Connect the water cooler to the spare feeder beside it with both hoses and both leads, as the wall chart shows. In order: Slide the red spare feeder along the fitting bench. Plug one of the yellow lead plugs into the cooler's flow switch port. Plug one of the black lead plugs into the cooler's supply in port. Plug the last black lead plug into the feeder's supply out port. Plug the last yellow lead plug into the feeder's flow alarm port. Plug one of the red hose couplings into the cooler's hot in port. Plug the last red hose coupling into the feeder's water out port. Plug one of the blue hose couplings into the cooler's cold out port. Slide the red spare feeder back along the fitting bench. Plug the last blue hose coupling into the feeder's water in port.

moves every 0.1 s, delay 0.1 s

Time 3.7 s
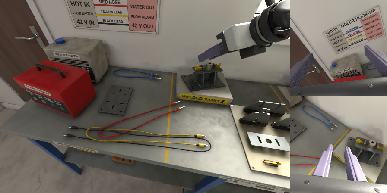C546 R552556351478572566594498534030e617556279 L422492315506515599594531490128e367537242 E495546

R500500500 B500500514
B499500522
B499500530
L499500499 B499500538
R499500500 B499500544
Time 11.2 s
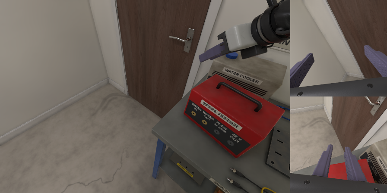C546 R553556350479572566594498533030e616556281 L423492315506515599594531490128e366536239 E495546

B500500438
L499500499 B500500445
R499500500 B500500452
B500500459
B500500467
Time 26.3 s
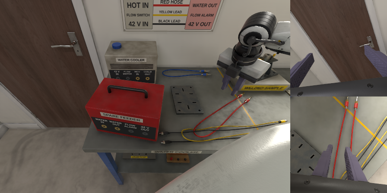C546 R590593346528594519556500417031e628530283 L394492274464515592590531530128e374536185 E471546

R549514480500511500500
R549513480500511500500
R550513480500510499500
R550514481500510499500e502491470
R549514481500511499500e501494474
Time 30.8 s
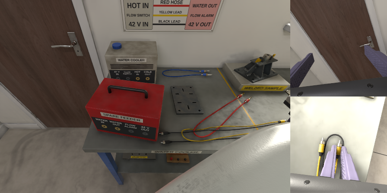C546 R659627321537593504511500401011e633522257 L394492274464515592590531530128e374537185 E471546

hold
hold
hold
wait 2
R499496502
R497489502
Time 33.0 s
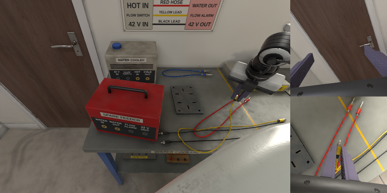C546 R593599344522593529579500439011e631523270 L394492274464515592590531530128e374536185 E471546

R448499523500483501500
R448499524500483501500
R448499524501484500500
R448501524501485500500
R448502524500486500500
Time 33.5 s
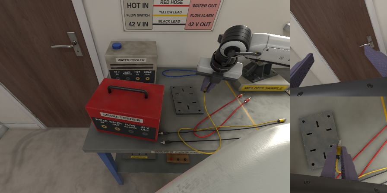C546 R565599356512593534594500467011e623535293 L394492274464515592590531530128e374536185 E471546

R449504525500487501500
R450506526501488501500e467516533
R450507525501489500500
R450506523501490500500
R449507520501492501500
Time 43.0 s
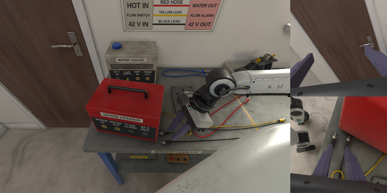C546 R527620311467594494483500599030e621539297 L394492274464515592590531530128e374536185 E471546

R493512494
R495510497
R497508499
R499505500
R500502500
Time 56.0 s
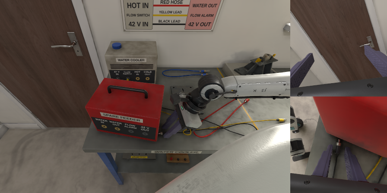C546 R522626318461592497493500600030e618544300 L394492274464515592590531530128e374536185 E471546

R500501500
R500501500500500500470
hold
hold
hold
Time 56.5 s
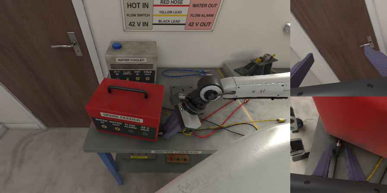C546 R522626318461592497493500600030e618544300 L394492274464515592590531530128e374536185 E471546

hold
hold
hold
hold
R504495499500502498500
R508490498500504495500
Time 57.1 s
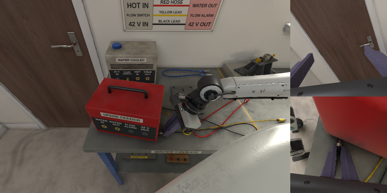C546 R522626318462592497493500600011e618544300 L394492274464515592590531530128e374536185 E471546

R509485497500506492500
R509483497499510489500
R508483497498515487500
R506482497497518486500e480507521
R503484495496520485500
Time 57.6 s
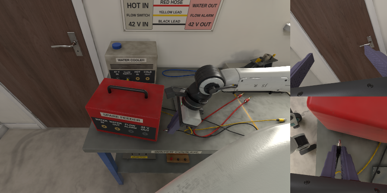C546 R527618316479598501514502599011e616544303 L394492274464515592590531530128e374536185 E471546

R499486492496521486500
R495489486496521487500
R491492478496521487500
R484496468495522489500
R478499461495522491500
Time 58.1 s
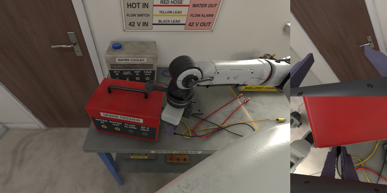C546 R524611308504600497551501586011e599551317 L394492274464515592590531530128e374536185 E471546

R476500463496523494500
R475500471497525497500e465503513
R477499483499526499500e475494510
R479498493501526501500e483497505
R480498500503525502500e488500503
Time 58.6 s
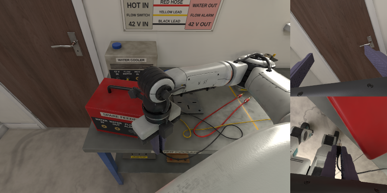C546 R512611293509599489584499555011e577555326 L394492274464515592590531530128e374536185 E471546

R482499504505524502500
R484500505509523503500
R485501506512522503500
R488502506515520502500e475493505
R490503506517519501500e469481508
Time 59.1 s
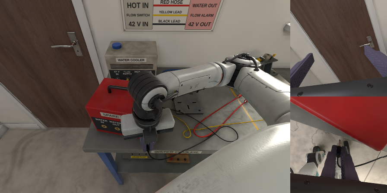C546 R502611295501600503599498514011e569555328 L394492274464515592590531530128e374536185 E471546

R492503506518517501500e462477506
R493503505517515500500e459478504
R495503505515512500500e463480502
R496502504512509500500e468484499
R498501502508507500500e476487498
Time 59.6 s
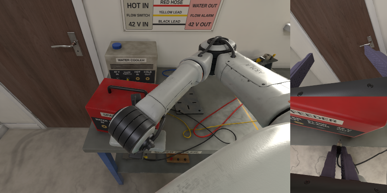C546 R499613299505594533599499486011e549545331 L394492274464515592590531530128e374536185 E471546

R499501501504504500500
R500500501502502500500
hold
R500500500
hold
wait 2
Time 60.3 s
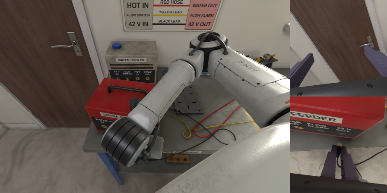C546 R498613299508592539598500480011e542542330 L394492274464515592590531530128e374536185 E471546

R502501503
R505501507
R505500508e510493502
R503500508e509494502
R501500508
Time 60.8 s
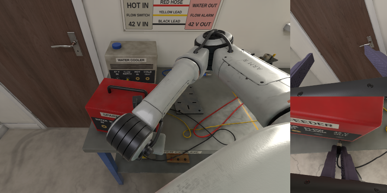C546 R500613302507592538598500480011e545540330 L394492274464515592590531530128e374536185 E471546

R501500508
R501499507
R502500510
R502500512
R503500513
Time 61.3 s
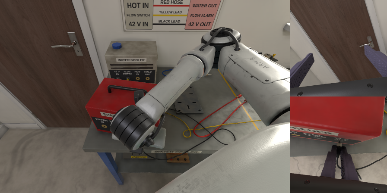C546 R500613305507593537598500481011e550539331 L394492274464515592590531530128e374536185 E471546

hold
hold
hold
R501500503
R500500499
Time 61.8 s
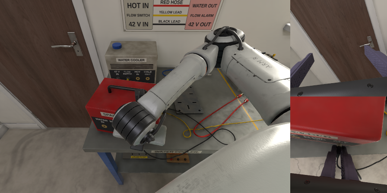C546 R501613306507593536598501481011e552539332 L394492274464515592590531530128e374536185 E471546

R500500498
hold
hold
R500500499500500499519
R500500500
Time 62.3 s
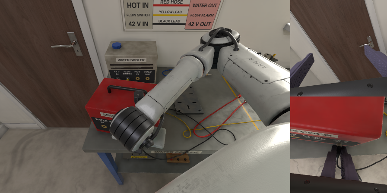C546 R500613305507592539598500480011e549540331 L394492274464515592590531530128e374536185 E471546

hold
hold
hold
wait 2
R500492499
R500483497e498483501
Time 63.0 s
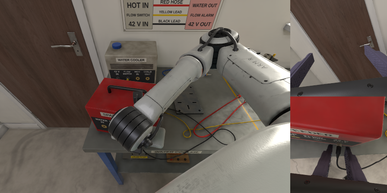C546 R500613305508592539598499480030e548540331 L394492274464515592590531530128e374536185 E471546

R499476494e495472500
R499473493e495465499
R499476494e495467497
R499482496e497477497
R499491497
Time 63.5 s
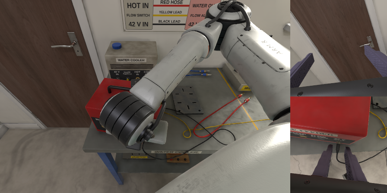C546 R500600302508592539598500480030e546526330 L394493274464515592590531530128e374537185 E471546

R499497499499500500500
hold
hold
B499500500
B490500498
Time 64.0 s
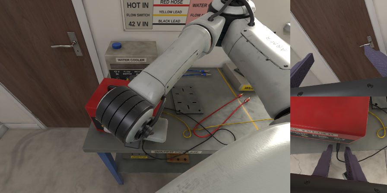C546 R500598302508592538598500480030e546523330 L394492274464515592590531530128e374536185 E471546

B476500494
B465500491
B464500491
B475500494
R499501502
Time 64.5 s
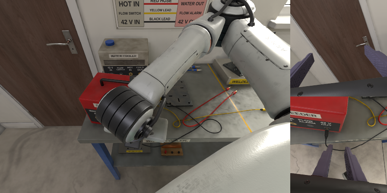C546 R499598302508592538598500480030e544523332 L394492274464515592590532530128e373536187 E471546

hold
hold
hold
hold
hold
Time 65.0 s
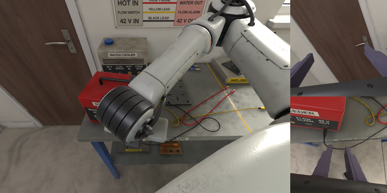C546 R500598302508592538598500480030e546523330 L394492274464515592590531530128e374536185 E471546

hold
R506498504501504500500
R513495508501508500500
R520492514502512499500e520484500
R527491519502515499500e526480497
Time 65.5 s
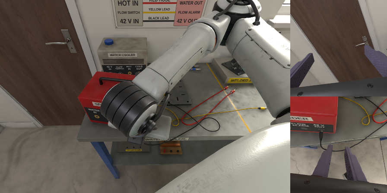C546 R504597304511592538596500472030e549523330 L394492274464515592590531530128e374536185 E471546

R534491526502518499500e540489498
R539492532502520499500e548498497
R541495535501518499500
R539497537501515500500
R538500537500513500500
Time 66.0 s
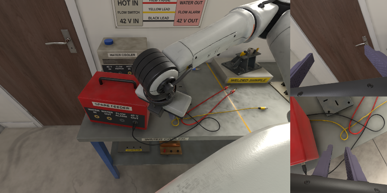C546 R523593321524591535582500443030e571518328 L394492274464515592590531530128e374536185 E471546

R539502537500512500500
R541503535500512500500
R543504532500511500500e541510479
R545504528500511500500e539510477
R547504524500511500500e535512476
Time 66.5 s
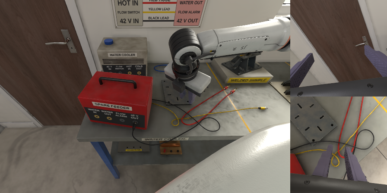C546 R546595339530591527567500426030e598525318 L394492274464515592590531530128e374536185 E471546

R549505520501511500500
R550506517501510500500
R551506516500510500500
R551506515500510500500
R551506513501510500500
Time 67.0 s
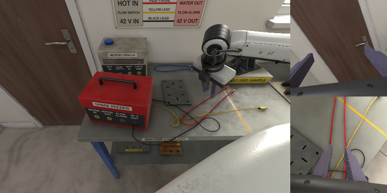C546 R573598349534592519550500414030e616533303 L394492274464515592590531530128e374536185 E471546

R552506511501510500500
R553507507500510499500
R553508503500510499500
R552509499500509500500
R552510496501508500500e512513471
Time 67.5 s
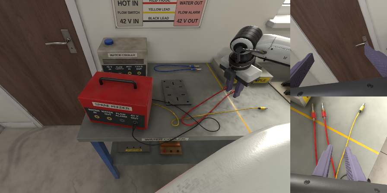C546 R602602353537592513533500406030e626538289 L394492274464515592590531530128e374536185 E471546

R552510493501508499500
R552510493500508499500
R552511493500508499500
R549512493500507500500
R541514495500506500500e503507486
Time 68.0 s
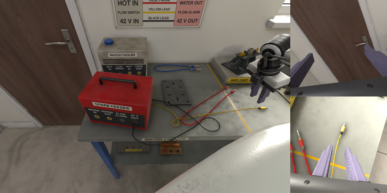C546 R630608349538592507519500402030e631543275 L394492274464515592590531530128e374536185 E471546

R531516497501505499500e501506493
R518516499
R509513499
R504508499
hold
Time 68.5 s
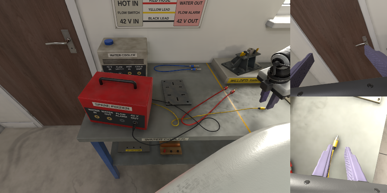C546 R642616348539592505513500401030e631545271 L394492274464515592590531530128e374536185 E471546

hold
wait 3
R499500501
hold
hold
hold
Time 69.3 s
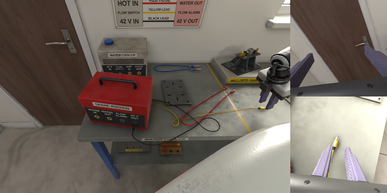C546 R642616348539592505513500401030e632545271 L394492274464515592590531530128e374536185 E471546

R502503502500503500500
R504507505500506500500
R506511507499508500500
R507514506499508500500
R507515505500506500500
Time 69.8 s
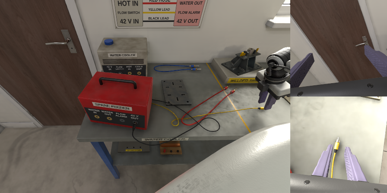C546 R644620350539592501504499400030e630544276 L394492274464515592590531530128e374536185 E471546

R506514503
R505511501501501500500
R503508500
R502504500
R501502500
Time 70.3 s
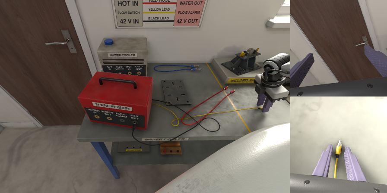C546 R647626351539592500499500400030e629542280 L394492274464515592590531530128e374536185 E471546

hold
hold
R500500500500500500470
hold
hold
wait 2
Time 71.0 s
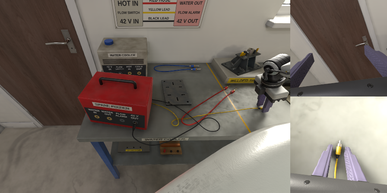C546 R647626351539592500499500400020e629542280 L394492274464515592590531530128e374536185 E471546

hold
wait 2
R499494500
R498486500
R493479500
R485475500499499499500e501502496
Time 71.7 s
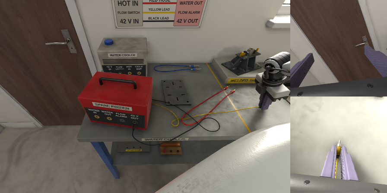C546 R646623351539592500499500400011e629542279 L394492274464515592590531530128e374536185 E471546

R471475500499498498500e499503502
R459477501500497498500
R453479502500497498500
R451481501499497498500
R450483500499496499500
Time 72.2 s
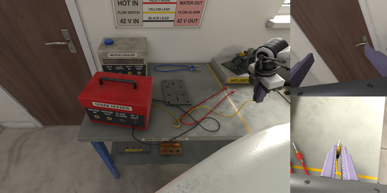C546 R629610352542591502504501400011e629542280 L394492274464515592590531530128e374536185 E471546

R450484499499495499500
R449486497499492500500
R448489496498489502500
R448492494498486503500
R447494493497484504500
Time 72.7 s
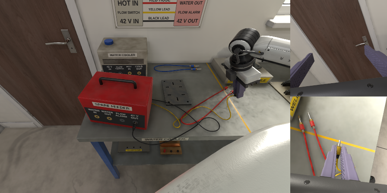C546 R602602351543590507517499401011e624538291 L394492274464515592590531530128e374536185 E471546

R446497491497482506500
R445498490496480507500
R446499489496480506500
R446499489497480506500e485490518
R446499488497480506500e483488519
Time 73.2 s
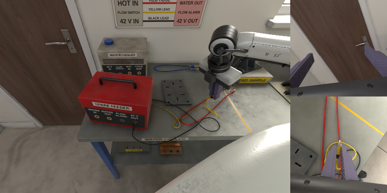C546 R572600346531594514550497413011e618534301 L394492274464515592590531530128e374536185 E471546

R447500486497481506500e480487520
R449502481498483505500e479490520
R452504477499485503500
R456507472501487501500
R459509468502490500500
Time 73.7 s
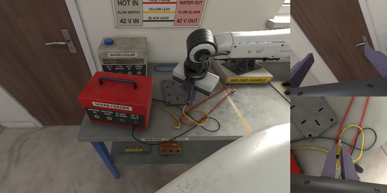C546 R544600337518597519576499435011e606528313 L394492274464515592590531530128e374536185 E471546

R461509466502492500500
R461508466501493499500e448490525
R458505469500492499500
R455499473499491500500
R452494478497491502500
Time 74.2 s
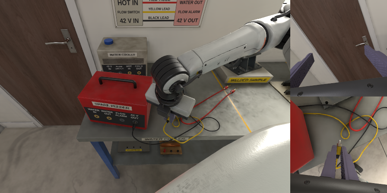C546 R522604319516595526586499449011e580523326 L394492274464515592590531530128e374536186 E471546

R450491484497491502500
R448495490498490502500
R448501496500489501500e452497500
R452510502503488500500
R457517506506488500500
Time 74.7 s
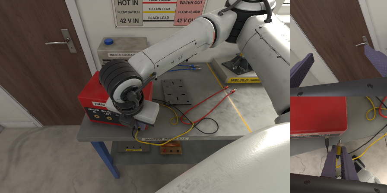C546 R495602311511596525594499465011e552521330 L394492274464515592590531530128e374536185 E471546

R466520508507490500500
R475518508507493499500
R484514506506495499500
R490508505504497500500
R496504503
